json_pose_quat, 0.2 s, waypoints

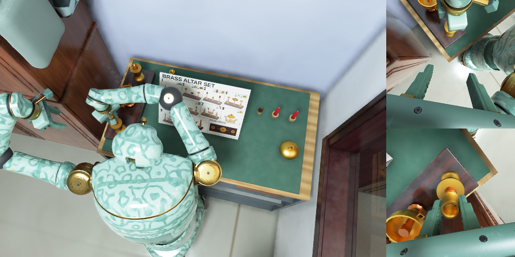R 421 170 199, 0 0 -100, -69 72 0, 28. L 342 312 410, 13 -29 -95, -92 -39 -1, 58. Base. Camera -115 -197 1444, 35 0 -94, -6 -100 -2
{"right": {"position": [0.421, 0.170, 0.199], "rotation": [0.001, 0.372, -0.928, 0.000], "gripper": 0.028}, "left": {"position": [0.342, 0.312, 0.410], "rotation": [0.086, 0.824, -0.543, 0.135], "gripper": 0.058}, "base": [0.000, 0.000, 0.000]}

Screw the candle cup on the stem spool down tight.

{"right": {"position": [0.421, 0.171, 0.199], "rotation": [0.001, 0.285, -0.958, 0.000], "gripper": 0.022}}
